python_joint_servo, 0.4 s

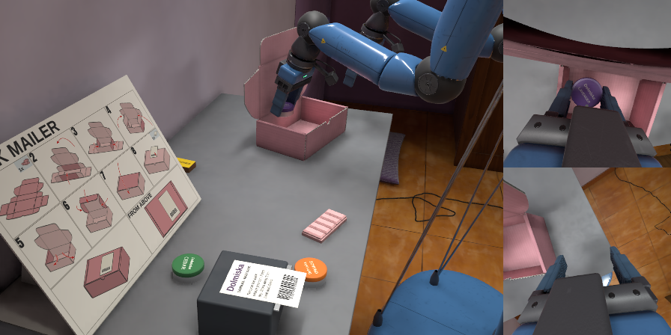R joints -16 1 110 -4 -96 15, 476 -117 122, 26 -1 -97, 0 -100 1, 84. L joints -8 6 99 -3 -86 7, 541 166 102, 32 1 -95, 0 -100 -1, 54. Torso joints 739. Base. Camera -113 1183 575, 52 -71 -47, -80 -60 1
right.servo_j([-0.287, 0.017, 1.913, -0.078, -1.682, 0.265])
right.gripper.move(0.084)
left.servo_j([-0.131, 0.110, 1.725, -0.050, -1.509, 0.128])
left.gripper.move(0.054)
torso.move(0.739)
base.move(0.000, 0.000, 0.000)

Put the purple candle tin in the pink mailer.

right.servo_j([-0.286, 0.016, 1.914, -0.077, -1.681, 0.265])
left.servo_j([-0.175, 0.121, 1.523, -0.061, -1.317, 0.181])
left.gripper.move(0.044)
